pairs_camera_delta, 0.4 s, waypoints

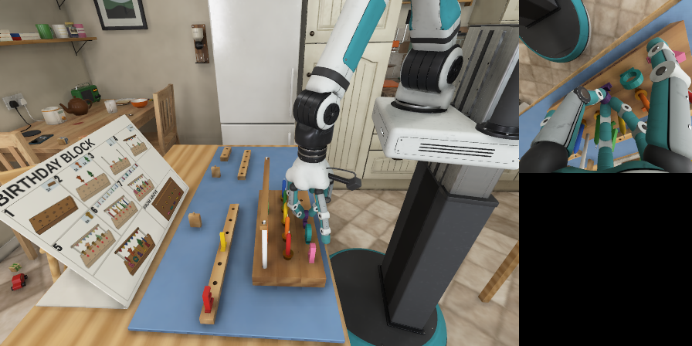R 114 93 599, 2 86 51, -100 0 4, 10, tips 0 -12 147, 91 -30 144, 8 11 147, -8 10 147, -91 -30 144. Base. Camera 473, -2 -86 -51

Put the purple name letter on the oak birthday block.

position x=+0 y=-1 z=-1 grip=+5 thumb thumb_x=+0 thumb_y=-4 thumb_z=+0 index index_x=+0 index_y=+0 index_z=+0 middle middle_x=+2 middle_y=+3 middle_z=+0 ring ring_x=-2 ring_y=+3 ring_z=+0 little little_x=-1 little_y=+0 little_z=+0
